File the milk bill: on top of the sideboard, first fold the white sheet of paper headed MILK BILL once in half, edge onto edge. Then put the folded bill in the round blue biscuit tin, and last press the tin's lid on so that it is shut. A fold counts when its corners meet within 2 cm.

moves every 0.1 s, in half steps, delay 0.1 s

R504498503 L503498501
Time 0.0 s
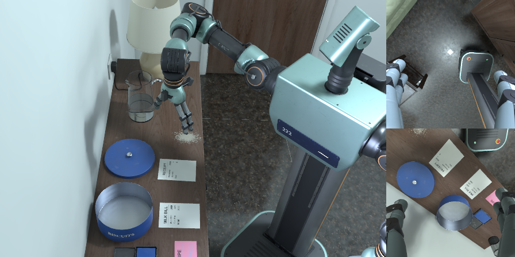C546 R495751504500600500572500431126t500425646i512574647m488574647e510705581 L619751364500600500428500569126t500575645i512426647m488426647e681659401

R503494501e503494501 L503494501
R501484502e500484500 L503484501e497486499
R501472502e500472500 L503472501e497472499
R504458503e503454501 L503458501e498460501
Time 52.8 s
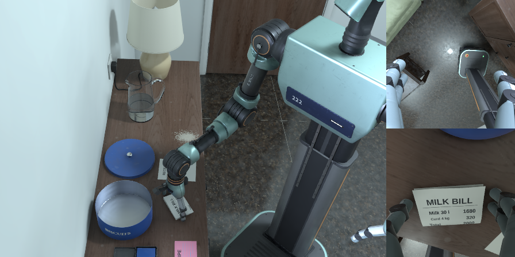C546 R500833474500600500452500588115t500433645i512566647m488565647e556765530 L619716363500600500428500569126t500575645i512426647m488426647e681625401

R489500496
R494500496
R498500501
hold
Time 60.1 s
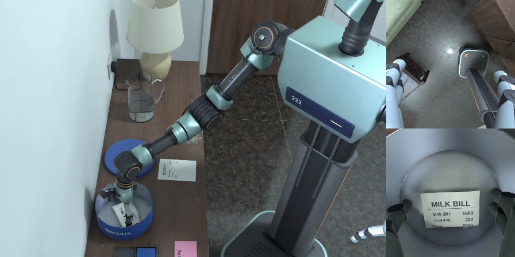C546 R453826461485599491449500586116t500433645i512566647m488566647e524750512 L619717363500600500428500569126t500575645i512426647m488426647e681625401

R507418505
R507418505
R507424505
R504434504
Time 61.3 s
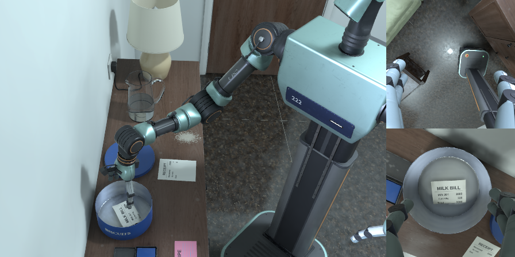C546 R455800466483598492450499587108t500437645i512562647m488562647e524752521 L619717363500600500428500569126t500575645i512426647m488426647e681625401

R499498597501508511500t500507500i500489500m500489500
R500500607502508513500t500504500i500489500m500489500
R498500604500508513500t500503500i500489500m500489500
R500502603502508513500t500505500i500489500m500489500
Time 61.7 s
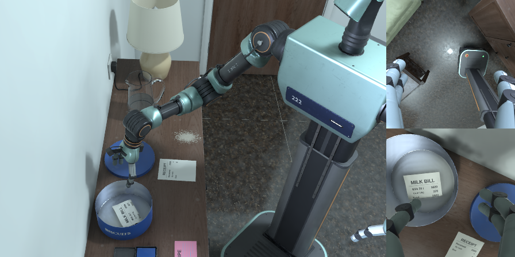C546 R454800486475597494455494589084t500447646i512549647m488548647e526752542 L619716364500600500428500569126t500575645i512426647m488426647e682625401

R499504606502508513500t500507500i500488500m500488500
R501512600502506513500t500509500i500488500m500488500
R501522602502506513500t500509500i500488500m500488500
R501534596502508513500t500509500i500488500m500488500
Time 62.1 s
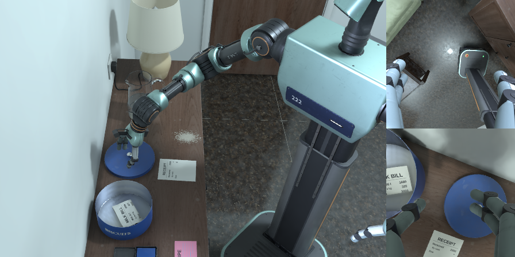C546 R454802507465594496460489591063t500455646i512535647m488535647e526742567 L619716364500600500428500569126t500575645i512426647m488426647e681625401

R500542585502508513500t500511500i500488500m500488500
R499546570501506511500t500512500i500494500m500494500
R500546558500504509500t500512500i500494500m500494500
R501540542501504506500t500512500
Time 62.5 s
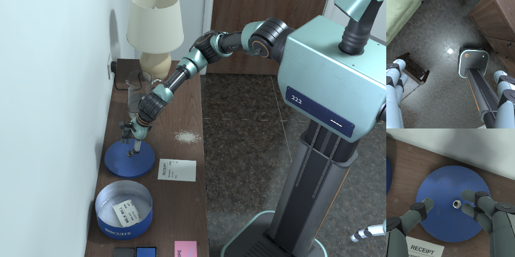C546 R453811524457591499466485593039t500467646i512524647m488524647e528732580 L619716364500600500428500569126t500575645i512426647m488426647e681625401

R502532530501504506500t500505499i500493499m500494499
R504518516t500503500i500499500m500499500
Rt500505499i500496499m500496499
Rt500512496i500493497m500492497
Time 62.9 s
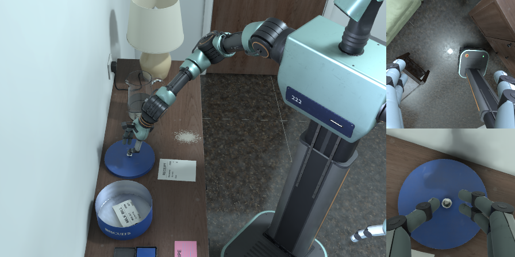C546 R453817529455589500468484593027t500475645i512519647m488520647e531734581 L619716364500600500428500569126t500575645i512426647m488426647e681625401

Rt500502500i500502500m500501500
R501498502
hold
R501504502m500503501
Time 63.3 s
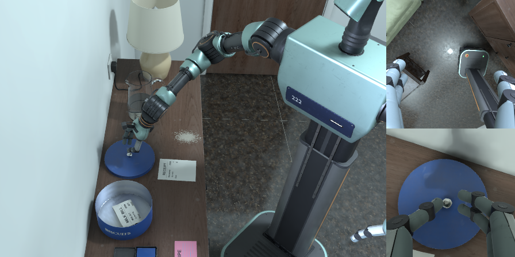C546 R453817529455589500468484593023t500479645i512520646m488519646e531734581 L619716364500600500428500569126t500575645i512426647m488426647e681625401

R500516500
R500528500
R500534500
R500532500
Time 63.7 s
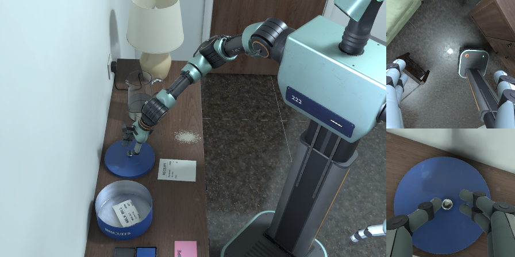C546 R453822529455589500468484593025t500478645i512521646m488521647e533737579 L619716364500600500428500569126t500575645i512426647m488426647e681625401

R500528500
R501522502
R501518502
R503512501
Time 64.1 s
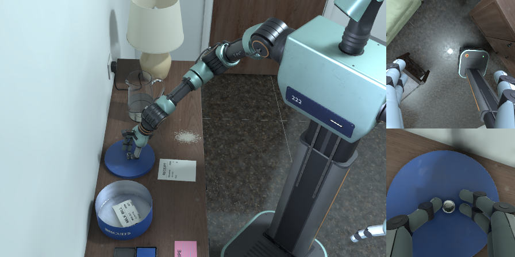C546 R453828529455589500468484593025t500478645i512521646m488521647e535742575 L619716364500600500428500569126t500575645i512426647m488426647e681625401

hold
hold
Rt500498501
hold
Rt500502501i500495500m500495500
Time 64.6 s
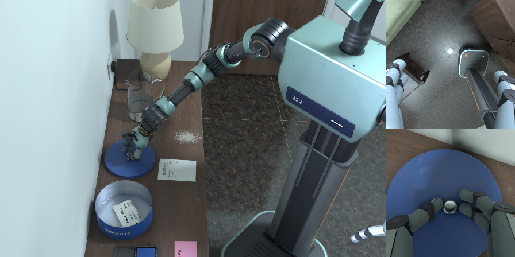C546 R453828529454589500468484593024t500480644i512521646m488521647e536743574 L619717363500600500428500569126t500575645i512426647m488426647e681625401

Rt500503501
Rm500495500
Rt500504500i500495500m500495500
Rt500505500i500495500m500499500
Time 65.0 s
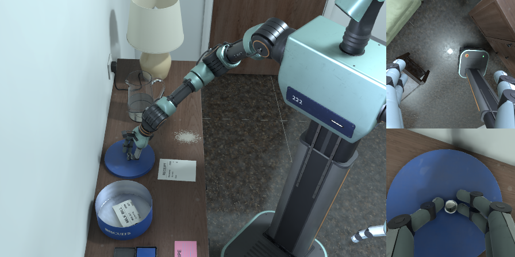C546 R453828528454589499468484593018t500481645i512517646m488517647e536743574 L619717363500600500428500569126t500575645i512426647m488426647e681625401

hold
Rt500499500i500495500
Rt500499500i500495500
Ri500495500
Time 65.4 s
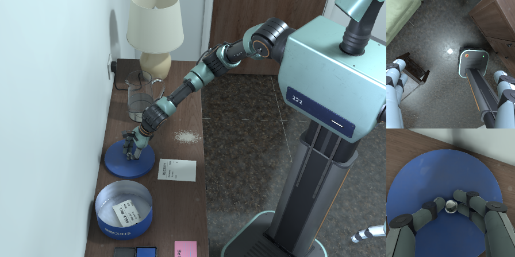C546 R453828528454589499468484593014t500483646i512511647m488517647e536743574 L619717363500600500428500569126t500575645i512426647m488426647e681625401

Ri500495500
Ri500495500
Rt500508497i500495497m500492497
Rt500517493i500489494m500485494
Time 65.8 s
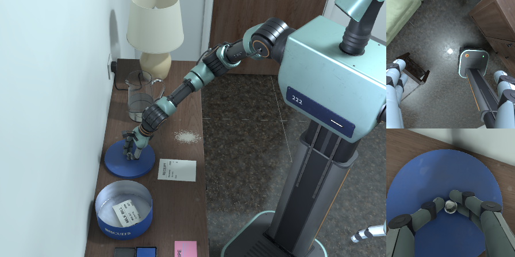C546 R453828528454589499468484593012t500482645i512506647m488517647e536743574 L619717363500600500428500569126t500575645i512426647m488426647e681625401

Rt500524488i500485491m500480491
Ri500489494m500481492
R501502502t500521490m500480492
R502504499m500479491
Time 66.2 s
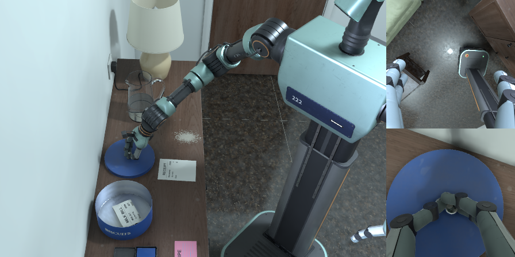C546 R453828529454589500468484593002t500486644i512494640m488516646e536743574 L619716363500600500428500569126t500575645i512426647m488426647e681625401

R501504497t500519491m500478491
hold
R501504497m500478492
hold
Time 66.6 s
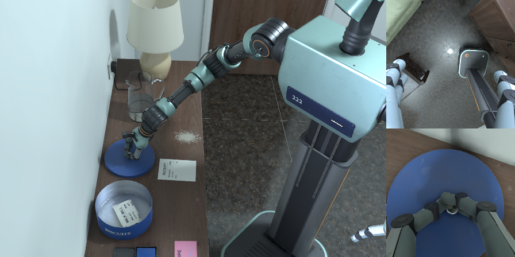C546 R453828528454589501468483593001t500487644i512495640m488517646e536744573 L619716364500600500428500569126t500575645i512426647m488426647e681625401

hold
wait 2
R501492497
R501478497497498499500
R500456500t500515493i500498500m500477491
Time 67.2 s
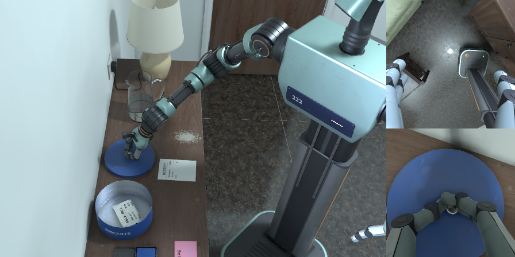C546 R453828528455589501468483593001t500488644i512495640m488518647e536744573 L619716364500600500428500569126t500575645i512426647m488426647e681625401

R502436499498496501500t500509497i500502502m500481493
R503416496500494500500t500506498i500504503m500484494
R503408487500492500500t500509496i500502501m500482493
R504414467500488500500t500513494i500499499m500482492
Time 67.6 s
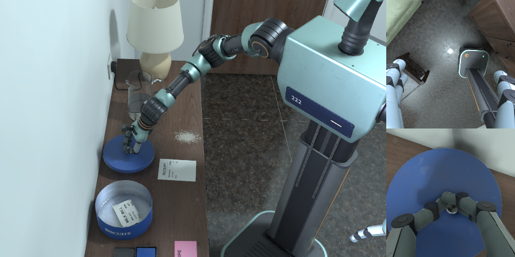C546 R453816527455589499466484592003t500486645i512496642m488517647e531734581 L619716364500600500428500569126t500575645i512426647m488426647e681625401

R506426445500484500500t500515493i500496498m500480492
R507448428500482500500t500517492i500495497m500478491
R507468416500478500500t500519491i500494497m500476490
R507484407500476500500t500519490
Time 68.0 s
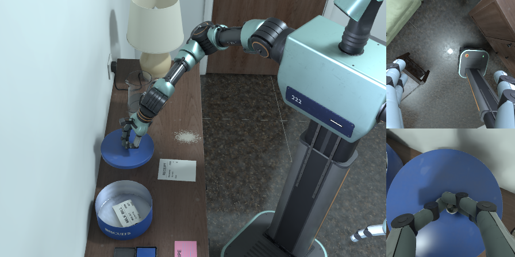C546 R453801517455589494456484588002t500487644i512495641m488517647e524726582 L619716364500600500428500569126t500575645i512426647m488426647e681625401

R508492404500476500500t500519490i500495497m500475489
R508498404498478501500
R507498407498478501500
R508498409500478500500
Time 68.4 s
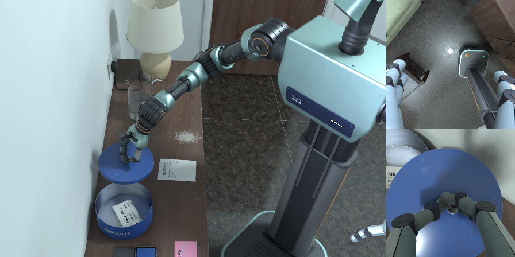C546 R454800497457589486442484580001t500488644i512494641m488517647e529745567 L619716364500600500428500569126t500575645i512426647m488426647e681625401

R507498407500478500500
R507498410498480501500
R507500419499482503500
R507502428501486502500
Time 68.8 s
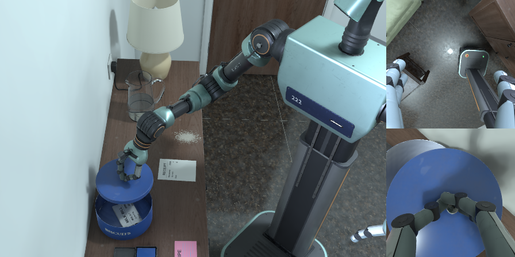C546 R456800477460589480430484570001t500488644i512494641m488517647e533755547 L619716363500600500428500569126t500575645i512426647m488426647e681625401

R506504439500492500500
R505504455
R505504469498498501500
R504502485
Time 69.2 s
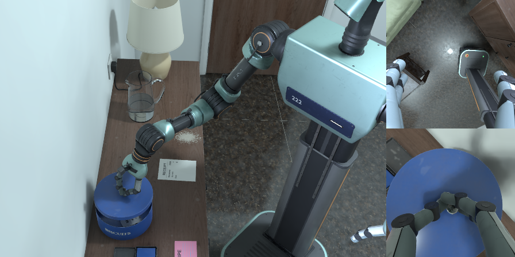C546 R456801463461589477425484565001t500488644i512494641m488517647e535758533 L619717363500600500428500569126t500575645i512426647m488426647e681625401

hold
R501498502500500500500
hold
R501498502t500518491m500474488
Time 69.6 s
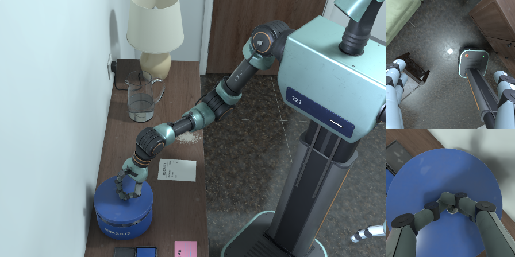C546 R457802461461589477425484564001t500488644i512494641m488517647e536759530 L619716364500600500428500569126t500575645i512426647m488426647e681625401

R501508502504500503500
R501520502506500504500
R503522501
R503516501
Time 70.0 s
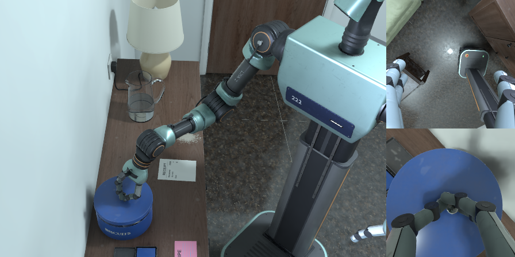C546 R457804461460589479425481564001t500488644i512494641m488517647e537759529 L619716364500600500428500569126t500575645i512426647m488426647e681625401

R501514502
R501512502
R502512504
R504512503
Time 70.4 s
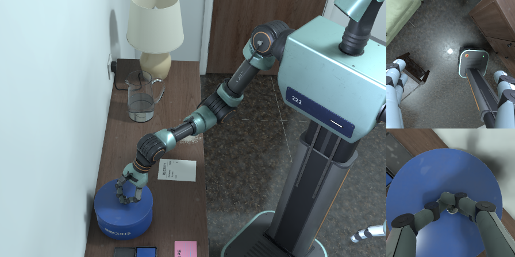C546 R457808461460589479425481564001t500488644i512494641m488517647e538760528 L619716363500600500428500569126t500575645i512426647m488426647e681625401

R503514501
R503514501
R503510501
hold
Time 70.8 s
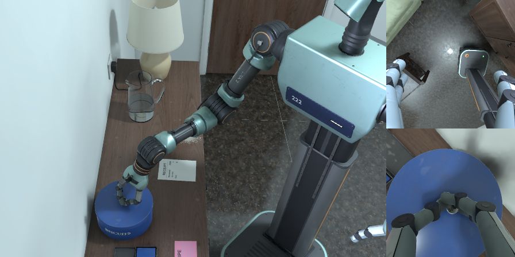C546 R457811461459589479425481564001t500488644i512494641m488517647e538760528 L619716364500600500428500569126t500575645i512426647m488426647e681625401

hold
hold
R503510501
R503514501
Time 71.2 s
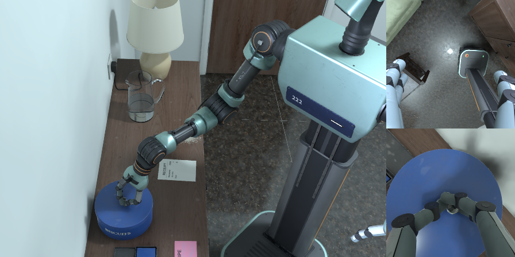C546 R457811461459589479425480563001t500488644i512494641m488517647e538760528 L619716364500600500428500569126t500575645i512426647m488426647e681625401

R504520503t500517492m500475489
R502526504
R502530504
R502530504t500520490m500476492
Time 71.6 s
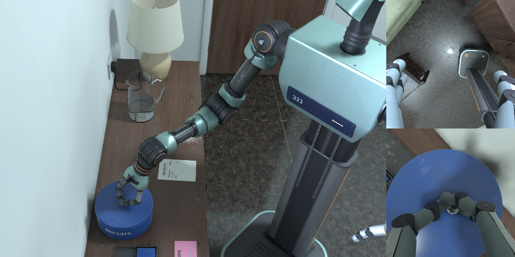C546 R457811461458588479425480563001t500488644i512494641m488518647e538760527 L620716364500600500428500569126t500575645i512426647m488426647e681625401

hold
hold
R500524504
R500518504500500496500
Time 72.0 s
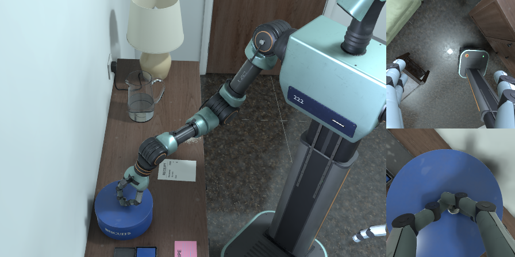C546 R457811460458588479426479563001t500489643i512495641m488519647e538760527 L620717364500600500428500569126t500575645i512426647m488426647e681625401

R500514504
R500510504
hold
hold
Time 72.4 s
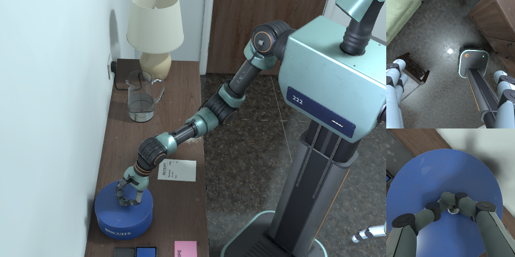C546 R457811460458589480425479563001t500489643i512495641m488519647e538760527 L619717363500600500428500569126t500575645i512426647m488426647e681625401

hold
Rt500510496i500497499m500487497
R502508504t500500499i500499500m500499500
Rt500499500i500502500m500501500
R500506504t500497500i500503500m500503500
